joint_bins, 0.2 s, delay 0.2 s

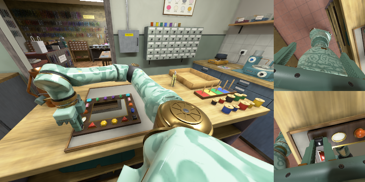R joints 100 52 -82 118 -125 122 -12, 407 -220 1106, 0 0 -100, 59 -81 0, 19. L joints 148 23 -92 87 -95 141 -162, 337 90 1392, 0 0 -100, 0 -100 0, 110. Torso joints 368. Base. Head -68 32. Camera 90 -83 1427, 33 -79 -52, -92 -38 0

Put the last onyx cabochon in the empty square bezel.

129 128 128 127 128 129 127 67 128 128 128 128 128 128 128 255 128 128 128 128 128 128
